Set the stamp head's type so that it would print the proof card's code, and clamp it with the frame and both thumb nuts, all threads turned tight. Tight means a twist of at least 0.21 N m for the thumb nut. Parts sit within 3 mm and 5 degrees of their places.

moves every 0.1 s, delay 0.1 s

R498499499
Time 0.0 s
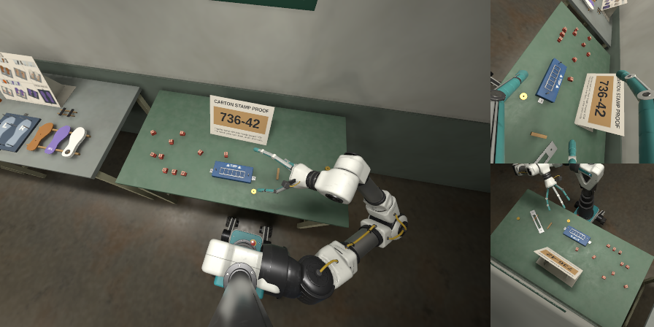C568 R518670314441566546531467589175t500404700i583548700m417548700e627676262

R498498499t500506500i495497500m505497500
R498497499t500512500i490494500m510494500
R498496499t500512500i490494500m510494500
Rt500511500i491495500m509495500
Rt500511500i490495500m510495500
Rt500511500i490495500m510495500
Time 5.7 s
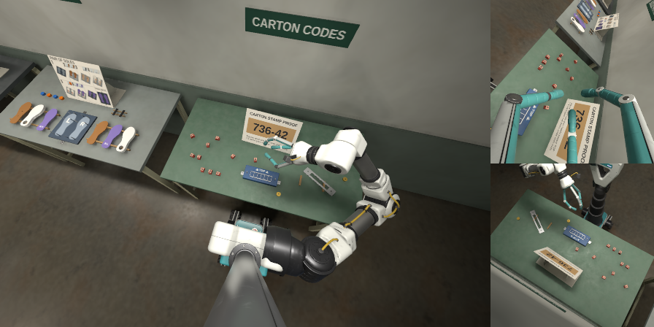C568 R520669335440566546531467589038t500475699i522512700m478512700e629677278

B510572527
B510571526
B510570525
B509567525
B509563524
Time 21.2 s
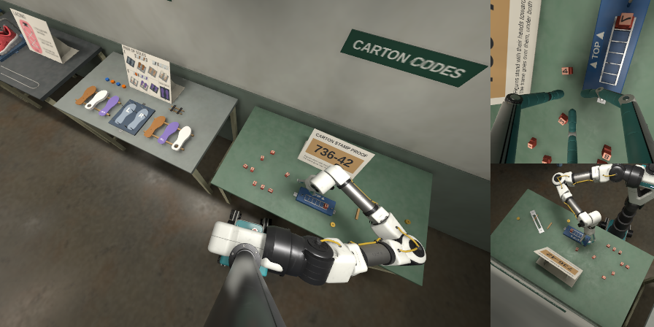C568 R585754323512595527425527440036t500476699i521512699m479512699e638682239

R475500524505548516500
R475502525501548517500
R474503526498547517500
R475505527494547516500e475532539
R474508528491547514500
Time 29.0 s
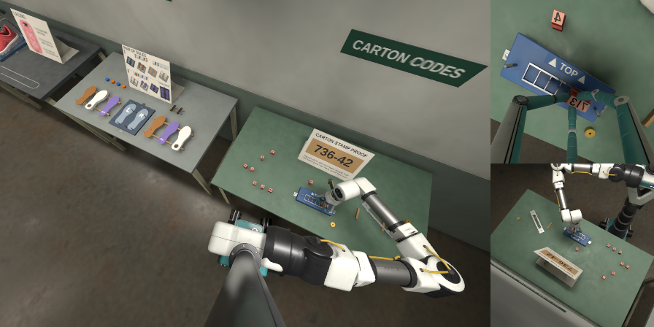C568 R610767295504600497590495458017t500487698i513508698m486508699e641663221

hold
hold
Rt500501500i492499498m508499498
Rt500499500i500500501m500500501
Ri501500500m499501500
Rt500498500i501501500m499501500
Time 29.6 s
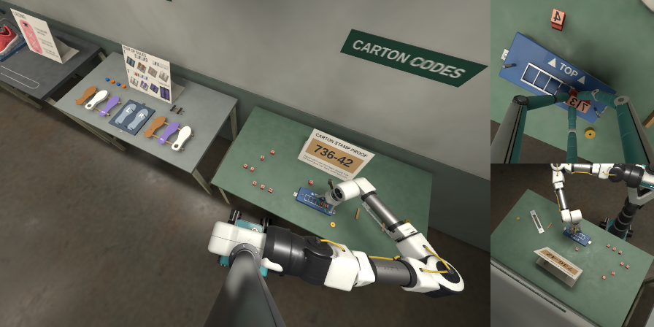C568 R610768295504600497590495458018t500487698i514509699m485508699e641663221

Rt500497500i501501499m499501499
Rt500497500i502502499m498502499
Rt500493501i505503500m495503500
Rt500493501
Rt500494501m497502501
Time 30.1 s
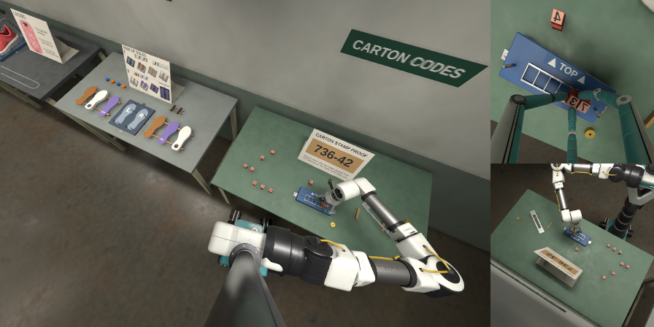C568 R610768295504600497590495458027t500482698i517510698m482510699e641663221

hold
R498494500
R498486499t500499500i501500501
R492475503501502499500
R482465508502506499500
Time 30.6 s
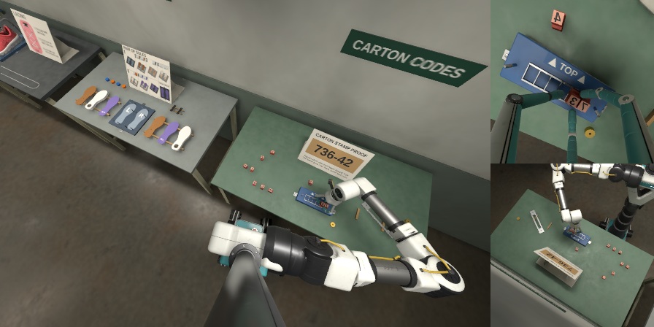C568 R610766295504600497590495458035t500476699i521512699m479512699e641662221

R467464516505511498500
R452472523509516497500
R441483529513520497500e499530532
R435491531516523498500
R434495533518525500500
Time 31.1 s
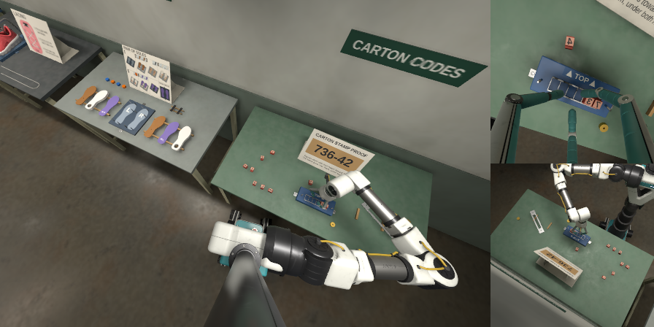C568 R597755302507600505583497444036t500476699i521512700m479512699e641667227

R433498532519526504500
R433499532517528507500
R434499533514529511500
R435499534510530513500
R435499535507530515500
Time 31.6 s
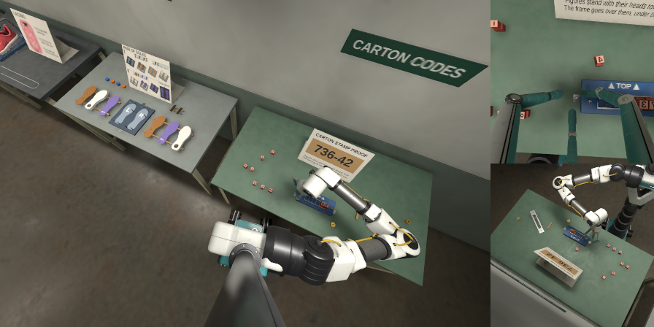C568 R571754317508596525556517419036t500476699i521512700m479512699e636686246

R435499535505531515500
R435499535503531515500
R434499535502531515500
R434499535500530515500
R434498536497530514500e447526551
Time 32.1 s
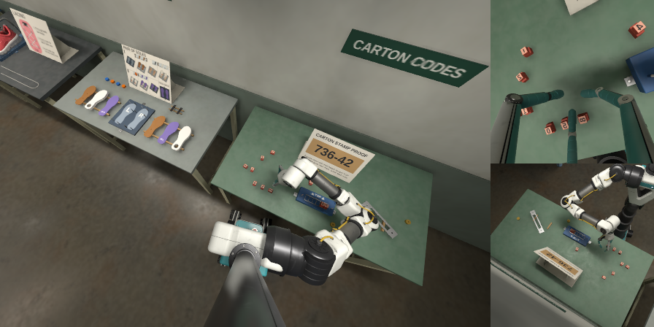C568 R545754331500595530512530405036t500476699i521512700m479512699e620707268

R434498536493529512500e448508560
R434499538489528509500e449489569
R434501539485527506500e446477573
R435506539483526503500e443469571
R436513537483525500500e437472561
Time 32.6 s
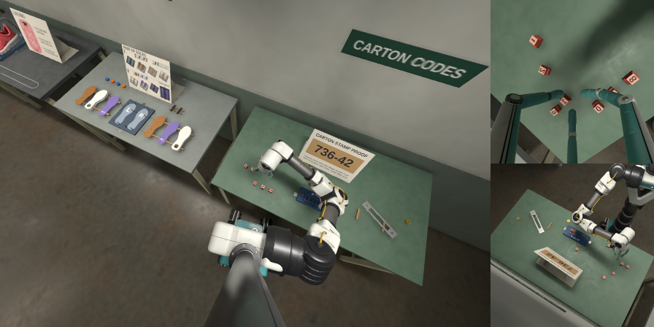C568 R519754346496598521469518407036t500476699i521512700m479512699e597710294

R444522532485522498500e438484544
R457529524489518498500
R473531515494513499500
R487528507498508500500
R495519503500504500500
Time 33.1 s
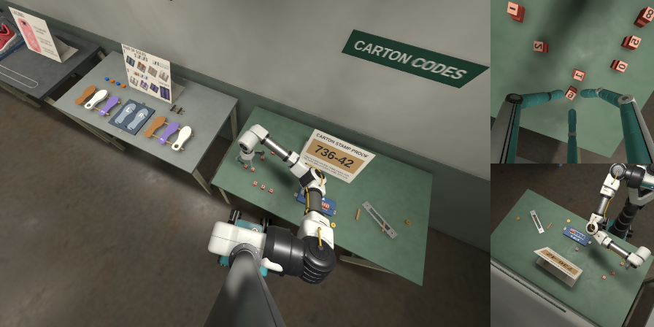C568 R499764356500600501443501418036t500476699i521512700m479512699e575704311

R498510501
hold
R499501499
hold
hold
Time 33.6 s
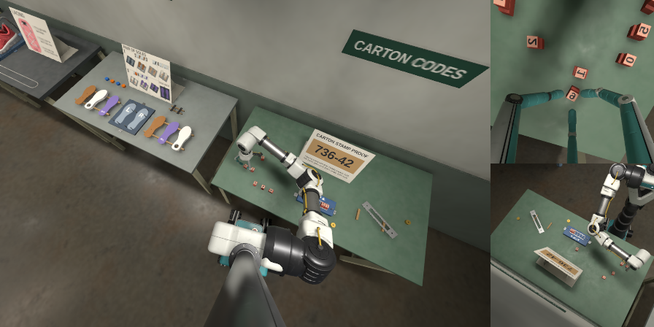C568 R498769358500600500440501420036t500476699i521512700m479512699e573706310

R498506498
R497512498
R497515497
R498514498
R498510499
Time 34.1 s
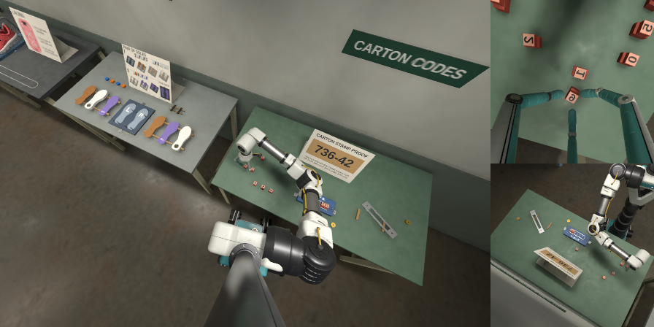C568 R497772357500600501440501420036t500476699i521512700m479512699e572707310

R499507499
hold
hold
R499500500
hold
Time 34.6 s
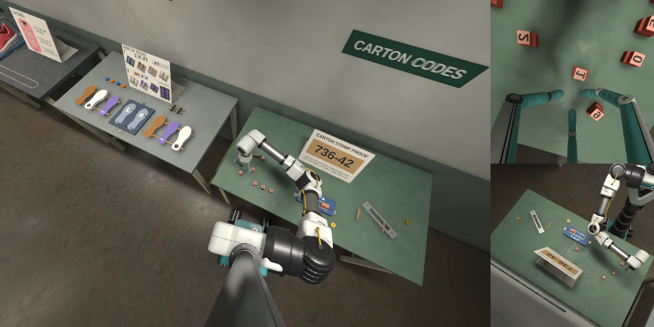C568 R497775357500600501440501420036t500476699i521512700m479512699e572709309

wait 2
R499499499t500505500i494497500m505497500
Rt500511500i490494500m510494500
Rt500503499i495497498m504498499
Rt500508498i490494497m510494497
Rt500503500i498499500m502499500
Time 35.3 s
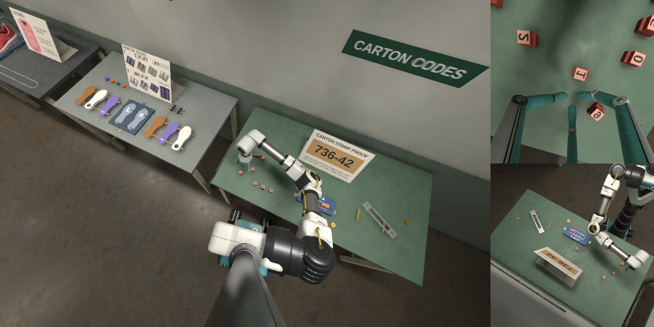C568 R497775357500600501440501420020t500483699i513508699m486508699e572709309

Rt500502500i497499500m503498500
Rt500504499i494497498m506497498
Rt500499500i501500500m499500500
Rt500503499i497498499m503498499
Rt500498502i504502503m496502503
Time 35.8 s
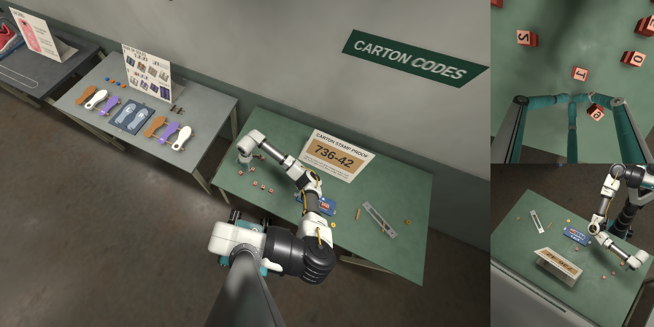C568 R497775357500600501440501420008t500488698i508505698m491505698e572709309

Rt500500501i500500501m501500500
Rt500504499i494497498m506497498
R499494499t500500501i502501500m499501500
R499487500t500499501i503502501
R502473498501497501500m495503502
R507457495503492501500m498501501
R518448488506487502500
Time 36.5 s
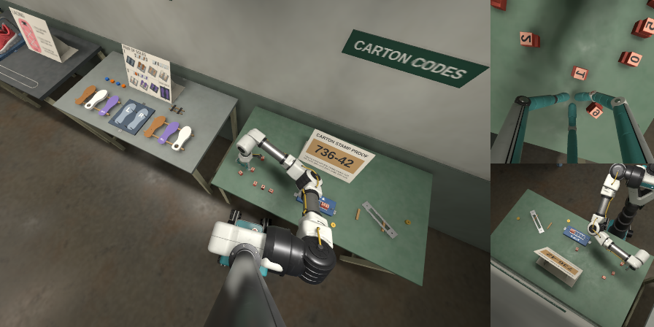C568 R497772357500600501441501420012t500487700i510506699m489506699e573707309

R532448479511482502500
R546457470514479501500
R556469464516476500500
R560479461516475498500
R562488460515473495500
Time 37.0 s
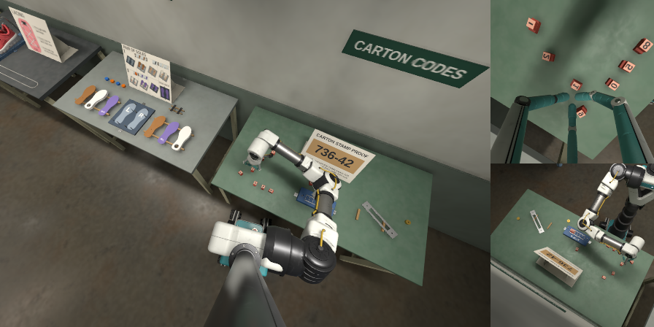C568 R511754350496599516461513409013t500487700i511506699m489507699e594701304

R562493460512472492500
R562496461507471489500
R562497462503471486500
R562497463500471485500
R562497463499470484500
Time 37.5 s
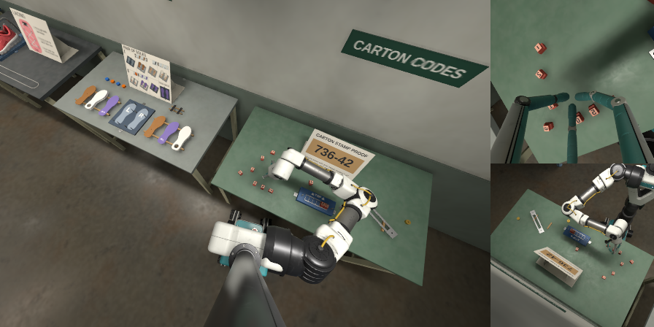C568 R536750336497595530501530405013t500487700i511506699m489507699e620692283

R562497463498470484500
R562497463496470485500
R562497464494471485500
R562497464491471487500
R562497465488471490500
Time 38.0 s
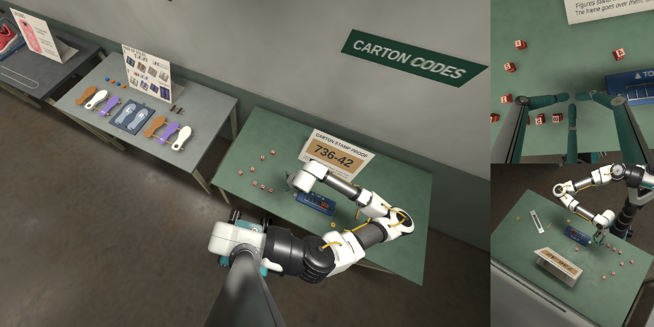C568 R562749321505596528546522414013t500487700i511506699m489507699e636678259

R563497465485472493500
R564498466484473497500
R564502467484475500500
R564509467485476503500
R556517471488479504500
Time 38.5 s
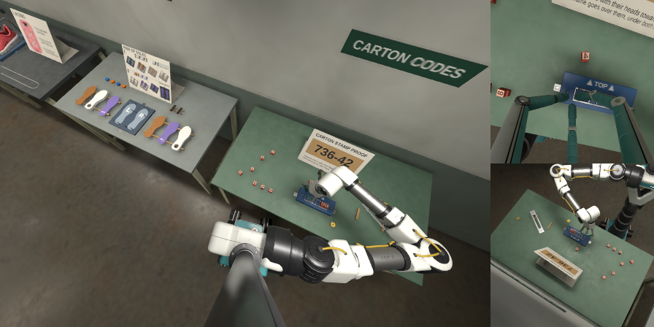C568 R588749306506599511577503436013t500487700i511506699m489507699e642664233

R543525477492483504500
R527529485495488503500
R513527492497492501500
R504519496499496500500
R499510499
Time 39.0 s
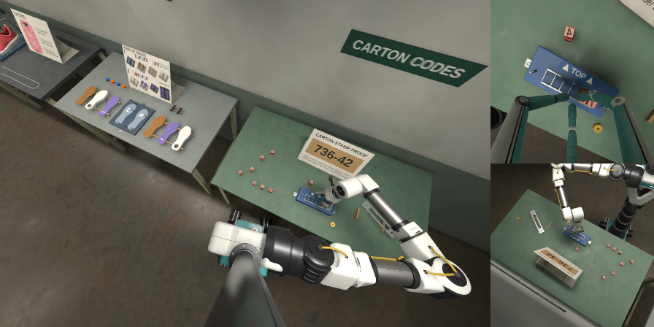C568 R605759297500600500589500455013t500487700i511506699m489507699e641659221

hold
hold
hold
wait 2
R495492501500502500500t500495500i505503500m496502500
R490486503501504499500t500489500i510506500m491505500
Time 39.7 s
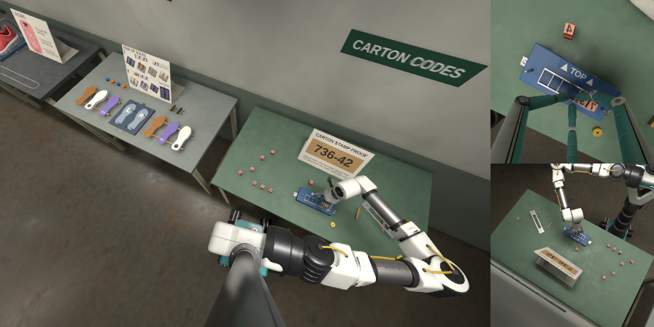C568 R605762297500600500590500456013t500487700i511506699m489507699e641660222

R475481509503509498500t500489500m491505500
R460481514505513497500
R446484519509518496500i502501500
R438488522512522496500e500520541
R434493523515525498500e498522546
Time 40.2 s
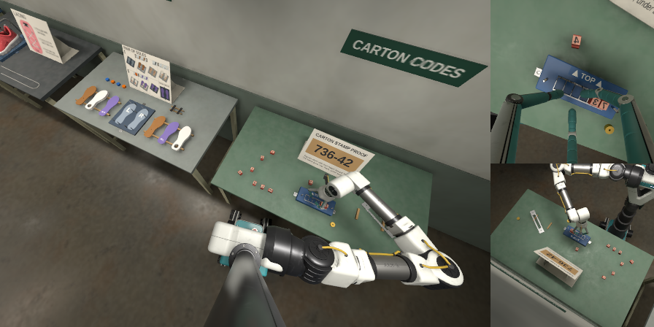C568 R595756301503600504583500445035t500475700i521512699m479512699e641663228

R433496524516528501500
R433498524516529505500
R434499524515531508500
R434499525511532511500
R434499526508532514500
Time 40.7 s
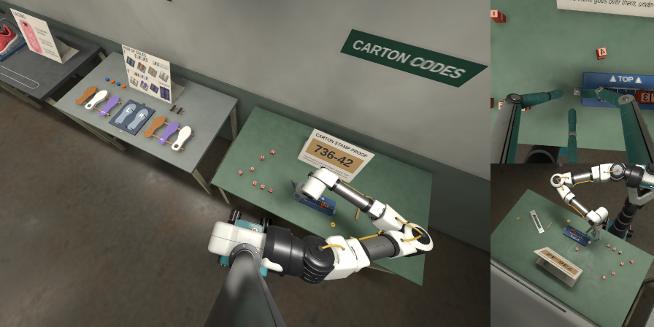C568 R569755312507597523557515419036t500475700i521512699m479512699e639675250

R434499527505533515500e472537555
R435499526503533516500e467536552
R435499526501533516500e463535550
R435499526500533516500
R435499527499533515500
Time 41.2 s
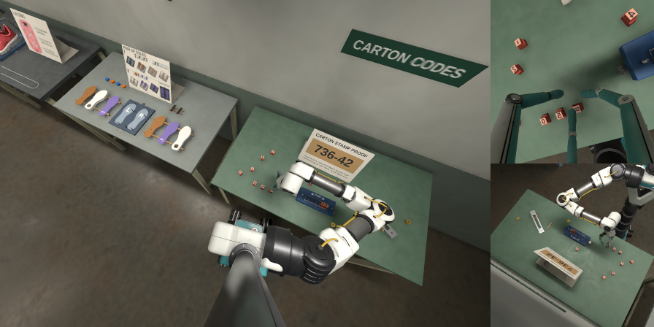C568 R543754323499596529511529405036t500475700i521512699m479512699e626691273

R434499527497532514500
R434499528493532512500
R434499529489531509500
R433501530485530506500e430512551
R433504530483528502500e431493556
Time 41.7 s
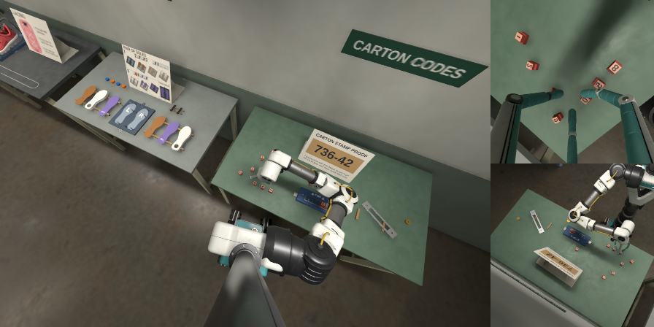C568 R516755335494597524463520409036t500475700i521512699m479512699e603705293

R435511529484526499500e432485552
R439518527486524497500e431490541
R452526520489520497500
R466530514493515498500
R482528507497510499500
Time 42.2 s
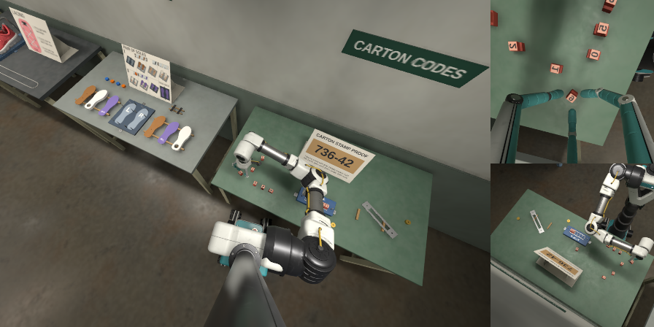C568 R492760344499600503432502427036t500475700i521512699m479512699e575703311

R492522503499506500500
R497514500
hold
R499502499501501500500
hold
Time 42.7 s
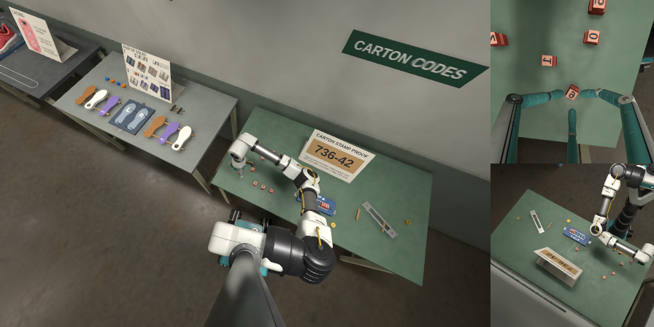C568 R488769346500600500425500433036t500475700i521512699m479512699e569707311

hold
hold
R499505499
R500510498
R500514498
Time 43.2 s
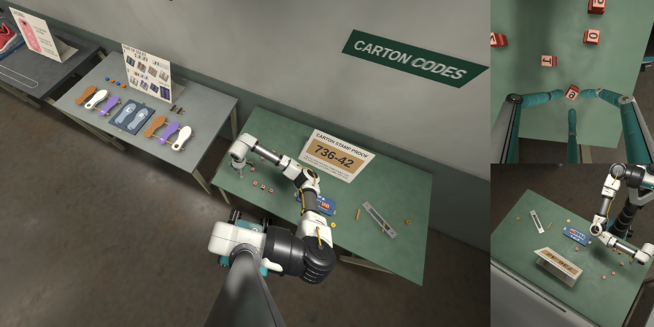C568 R488769346500600500425501434036t500475700i521512699m479512699e569707311

R500513498
R499510499
R499507499
hold
hold
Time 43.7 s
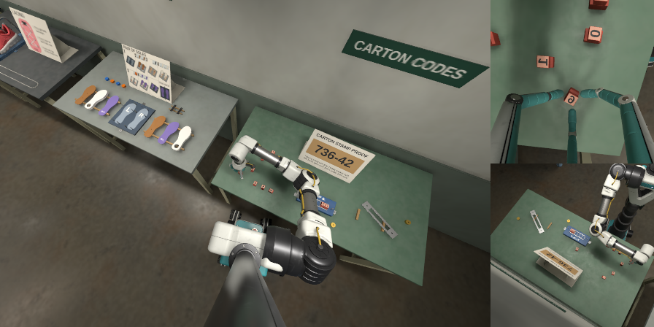C568 R489774346500600500425501434036t500475700i521512699m479512699e569709310

hold
hold
Rt500507500i495497500m505497500
Rt500512500i490494500m510494500
Rt500505499i495497499m505497499
Rt500502500i499499500m501500500
